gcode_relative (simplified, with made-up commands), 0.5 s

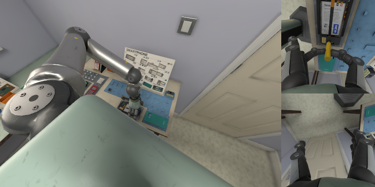R 396 -398 1214, 0 0 -100, 0 100 0, 126, tips 0 -75 145, 23 74 147, 0 74 147, -23 74 147. L 317 206 862, -3 -7 -100, 98 18 -4, 8, tips 0 14 127, 23 -86 142, 0 -12 131, -23 -78 145. Base. Head 33 58. Camera 112 37 1504, 44 29 -85, 55 -84 0

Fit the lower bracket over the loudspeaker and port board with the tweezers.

T2 G91 G1 X-0.1 Y0.5 Z-7.4 A-0.4 B-0.2 C0.5 S0.0
